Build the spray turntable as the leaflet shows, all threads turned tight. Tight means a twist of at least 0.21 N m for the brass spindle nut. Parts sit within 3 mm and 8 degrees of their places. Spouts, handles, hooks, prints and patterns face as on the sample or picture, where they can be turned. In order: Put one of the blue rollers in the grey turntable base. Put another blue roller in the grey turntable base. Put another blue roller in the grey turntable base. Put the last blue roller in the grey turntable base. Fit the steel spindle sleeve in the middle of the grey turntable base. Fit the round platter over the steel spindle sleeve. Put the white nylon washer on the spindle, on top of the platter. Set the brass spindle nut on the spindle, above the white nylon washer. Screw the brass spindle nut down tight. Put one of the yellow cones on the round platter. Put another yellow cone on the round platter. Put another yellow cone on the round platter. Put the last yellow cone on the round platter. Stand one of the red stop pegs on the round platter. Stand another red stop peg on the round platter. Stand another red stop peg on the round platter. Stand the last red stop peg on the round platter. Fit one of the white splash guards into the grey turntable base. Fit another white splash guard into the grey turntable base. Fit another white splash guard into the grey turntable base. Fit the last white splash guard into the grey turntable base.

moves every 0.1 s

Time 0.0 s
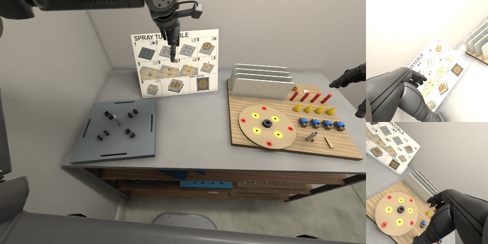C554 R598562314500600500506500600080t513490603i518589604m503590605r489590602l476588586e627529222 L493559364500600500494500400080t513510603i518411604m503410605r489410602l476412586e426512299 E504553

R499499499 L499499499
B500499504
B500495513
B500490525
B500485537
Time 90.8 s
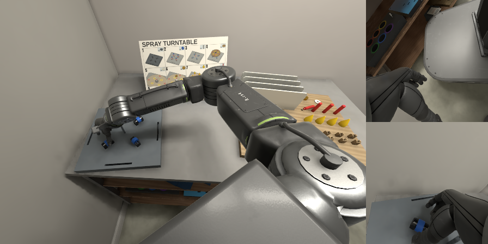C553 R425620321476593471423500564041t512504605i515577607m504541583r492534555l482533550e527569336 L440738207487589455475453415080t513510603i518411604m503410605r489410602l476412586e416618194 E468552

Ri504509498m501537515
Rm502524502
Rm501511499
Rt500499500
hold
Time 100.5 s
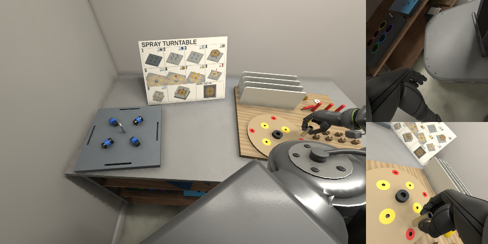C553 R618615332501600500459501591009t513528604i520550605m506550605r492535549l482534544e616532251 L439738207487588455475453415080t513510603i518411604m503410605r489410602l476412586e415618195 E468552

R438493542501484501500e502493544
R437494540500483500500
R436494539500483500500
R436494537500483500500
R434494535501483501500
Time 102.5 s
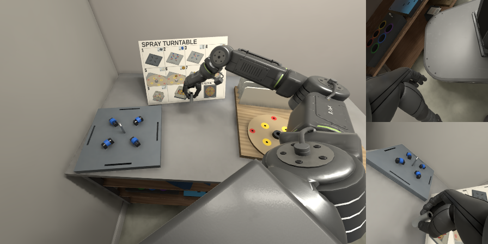C553 R506608368500600500400500507009t513528604i520550605m505549605r491536548l482534544e587569324 L439738207487588455475453415080t513510603i518411604m503410605r489410602l476412586e416618194 E468552

R427495485500479500500
R428495481500479501500e440510526
R429495477501479501500e443500523
R430495474501479501500e443492521
R432495471501479500500e443488518
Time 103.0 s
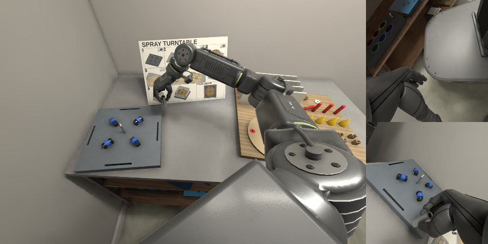C553 R479607362500600500402500480009t514528604i520550605m505549605r491536548l482534544e563574334 L440738207487588455475453415080t513510603i518411604m503410605r489410602l476412586e416618194 E468552

R433495468500480500500e441488514
R434495465500481500500e441486510
R436495463500481501500e440487506
R438495461501481501500
R443496461501482501500e443488498
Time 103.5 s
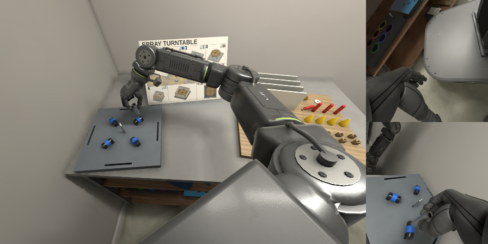C553 R450605347500600500413500451008t514528604i520550605m505549605r491536548l482534544e539569338 L440738207487588455475453415080t513510603i518411604m503410605r489410602l476412586e416618194 E468552

R452496465500485501500t500505499e450488496
R465497473500489501500e463492495
R480498483
hold
hold
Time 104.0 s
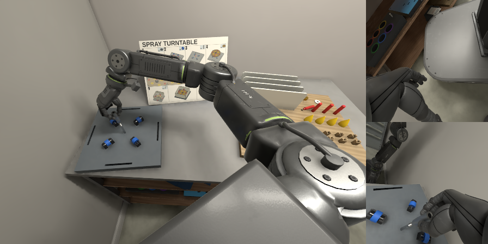C553 R436605337500600500421500439009t514528604i520550605m505549605r491536548l482534544e525566336 L440738207487589455475454415080t513510603i518411604m503410605r489410602l476412586e416618194 E468552

hold
hold
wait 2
R503499499
hold
hold
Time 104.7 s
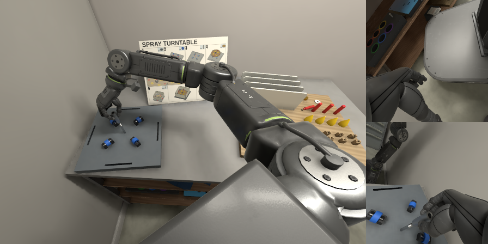C553 R436605336500600500421500438009t514528604i520550605m505549605r491536548l482534544e525566336 L440738207487589455475453415080t513510603i518411604m503410605r489410602l476412586e416618194 E468552

Rt499506498
hold
hold
R502502500t500504499
R502504500500500501500t500503500i499498500m500498499r500500501
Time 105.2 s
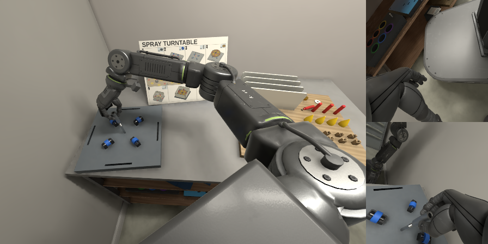C553 R436605336500600500421500438008t513528604i520550605m505549605r491536548l482534544e525566336 L440738207487589455475453415080t513510603i518411604m503410605r489410602l476412586e416618194 E468552

R502505500l500500501
R502504500r500499501
R501504499t500504499i500498499
R500505499
R500505499
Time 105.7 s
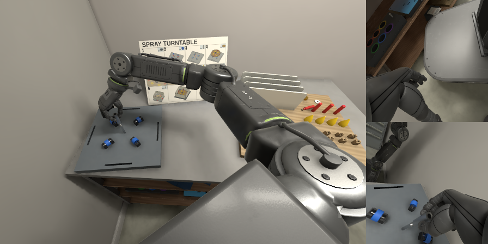C553 R437607337499600500421499438009t513528604i520550605m506549605r491535549l482534545e526568336 L440738207487589455475453415080t513510603i518411604m503410605r489410602l476412586e416618194 E468552

R501504499
R501503499
hold
R501500500
hold
hold
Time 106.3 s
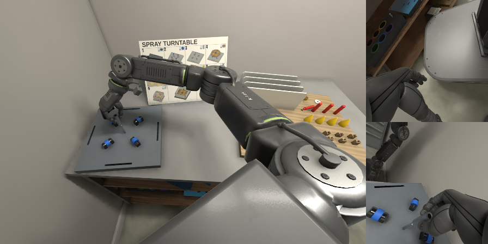C553 R437609337499600500421499438009t513528604i520550605m506549605r491535549l482534545e526568336 L440738207487589455475453415080t513510603i518411604m503410605r489410602l476412586e416618194 E468552

hold
R501508499
R501517499
R501525499
R500529499500500499500
R500529499
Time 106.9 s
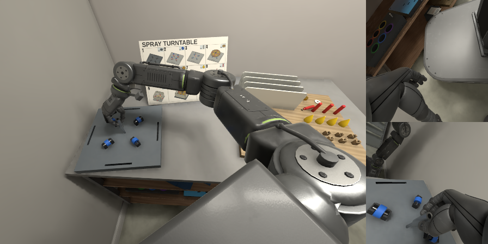C553 R437614337499600500421499438009t513528604i520550605m506549605r491535549l482534545e525572335 L440738207487589455475453415080t513510603i518411604m503410605r489410602l476412586e416618194 E468552

R500528498
R500522498
R501516499t501504498r500500501
hold
hold
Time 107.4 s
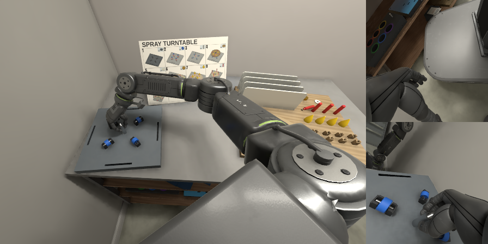C553 R436624336500600500421500439009t513527604i520550605m506549605r491535550l482534545e524576333 L440738207487589455475453415080t513510603i518411604m503410605r489410602l476412586e416618194 E468552

R501501499
hold
hold
R501499499t501503500m500499500
Rt500501500i500499500m500499500
Rt500499500i500501500m500501500
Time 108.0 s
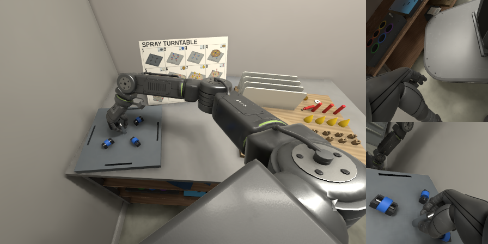C553 R436624336500600500421500439010t513527604i520550605m506549605r491535550l482534545e524576333 L440738207487589455475453415080t513510603i518411604m503410605r489410602l476412586e416618194 E468552

R501499500i500502500m500502500
Rt500498500i500503500m500503500
R501496500t500498500i500503500m500503500
R501488499t500494500i500507500m500507500r500500501l500500501
R502477499t500490500i500510500m500511500r500500502e502486505
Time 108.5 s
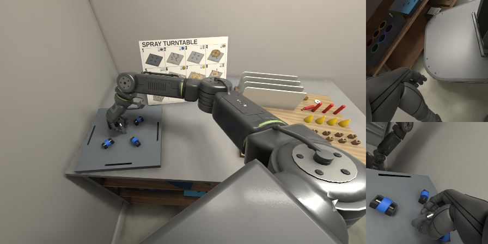C553 R436623336500600500421500439017t513523604i520554605m506553605r491535550l482534545e524576333 L440738207487589455475453415080t513510603i518411604m503410605r489410602l476412586e416618194 E468552

R506467499500501500500t500493500i500509500m500510500l500500502
R513461499500502500500t500496500r500500502
R531463498500505500500t500498500
R549468498500508500500r500500502l500500501
R564476498500510500500l500500501
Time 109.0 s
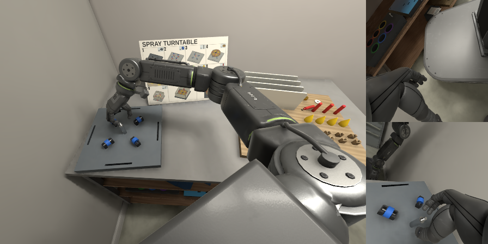C553 R444610336500600500418500442034t513516604i520563605m506563605r492535553l481534547e535569337 L440738207487589455475453415080t513510603i518411604m503410605r489410602l476412586e416618194 E468552

R572484498500511500500l500500501
R575492497500512499500r500500501e579492493
R575497497499512499500r500499501l501500501e577490487
R575500497499512499500
R575502497499512500500
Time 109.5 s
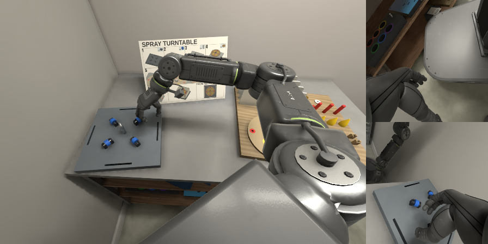C553 R470606336499600501411500455035t513516604i520563605m506563605r492534555l482534549e566566335 L440738207487588455475453415080t513510603i518411604m503410605r489410602l476412586e416618194 E468552

R576504497499512500500l500499501
R576505497499512499500
R575507497499512499500
R575507496500512499500
R575508497500512499500
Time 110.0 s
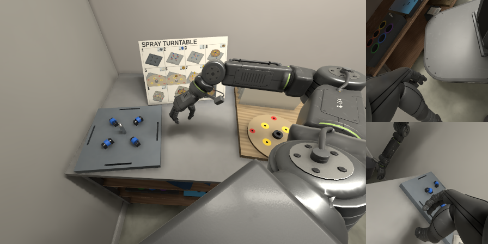C553 R503608336499600500404499473035t513516604i520563605m506563605r492534555l482533550e594559319 L439738207487588455475453415080t513510603i518411604m503410605r489410602l476412586e416618194 E468552

R575509497500512499500
R575509497500512499500
R574509497500512499500
R574509497500512499500e528473443
R574509497500512500500
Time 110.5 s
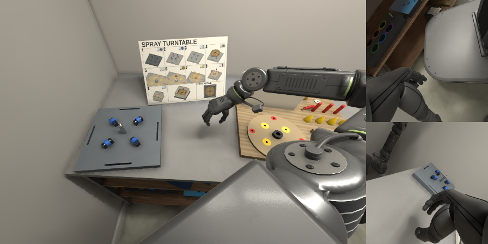C553 R533612336500600500401500489035t513516604i520563605m506563605r492534555l482533550e611546297 L439738207487588455475453415080t513510603i518411604m503410605r489410602l476412586e415618195 E468552

R574509497500512500500
R574509497500512500500
R573509497499512499500
R573509497500512499500
R573509497500512499500
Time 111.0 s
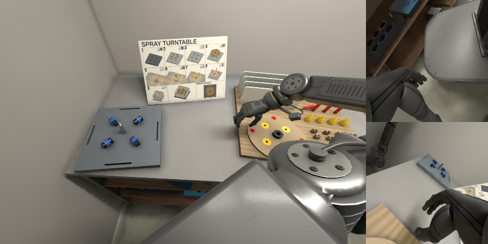C553 R563615336499600500400499506035t513516604i520563605m506563605r492534555l482533550e617540278 L439737207487588455475453415080t513510603i518411604m503410605r489410602l476412586e415618195 E468552

R574509497500512499500
R573509497500512499500
R571509497500511499500
R562508497500510499500
R550506498500508499500
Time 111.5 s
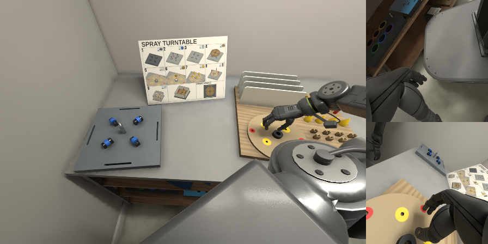C553 R592619335499600501403499522035t513516604i520563605m506563605r492534555l482533550e619542268 L439737207487588455475453415080t513510603i518411604m503410605r489410602l476412586e415618195 E468552

R531503499
hold
hold
hold
hold
hold
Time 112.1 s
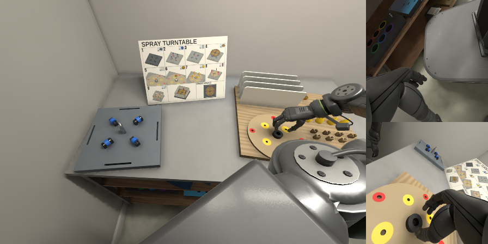C553 R601620335500600500404500527035t513516604i520563605m506563605r492534555l482533550e619543267 L439737207487588455475453415080t513510603i518411604m503410605r489410602l476412586e415618195 E468552

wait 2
R498500500
hold
R498499499
hold
R499499499
hold
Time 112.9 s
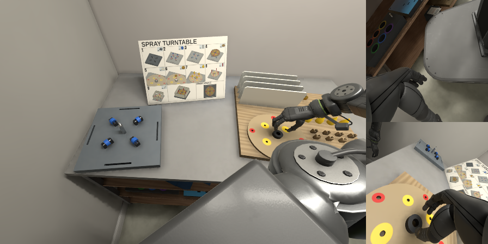C553 R600620335500600500404500527035t513516604i520563605m506563605r492534555l482533550e619543267 L439737207487588455475453415080t513510603i518411604m503410605r489410602l476412586e415618195 E468552

R499501500t500497500i500503500m500503500
R500509499t500493500i500507500m500507500
R500518499499501500500
R500524499
R500524499
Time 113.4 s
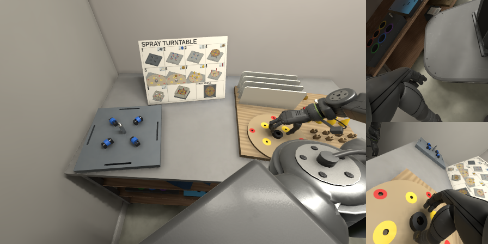C553 R600625335500600500404500527048t513509604i520570605m506570605r492534555l482533550e619545268 L439737207487588455475453415080t513510603i518411604m503410605r489410602l476412586e415618195 E468552

R500517499
hold
hold
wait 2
Rt500504500i499497500m500497500
Rt500506500i499495500m500495500
